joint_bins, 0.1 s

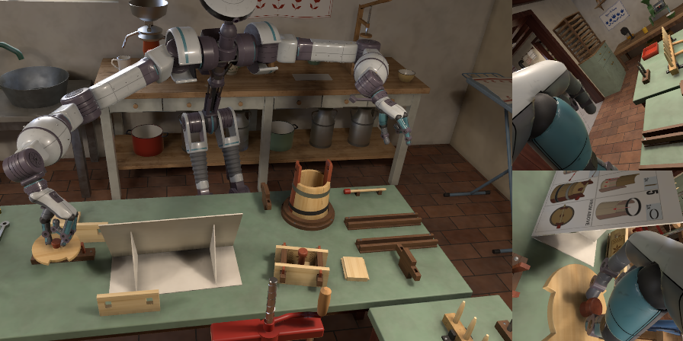R joints 79 67 -43 50 98 -72 -90, 738 -798 159, 21 -27 -94, 56 82 -12, 10, tips 20 33 153, 33 72 155, 9 55 79. L joints 108 73 -84 113 35 -59 64, 787 428 317, 39 13 -91, -90 -15 -41, 55, tips 22 -6 153, 21 -109 155, 9 -54 93. Torso joints 483. Base. Camera 1938 -729 1121, -76 37 -54, 41 91 5

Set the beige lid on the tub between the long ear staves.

124 138 124 146 137 130 132 0 129 128 128 128 128 128 128 128 128 128 128 128 128 128 128 128 117 128 128 128 128 128 128 128 128 128 128 128 128 128
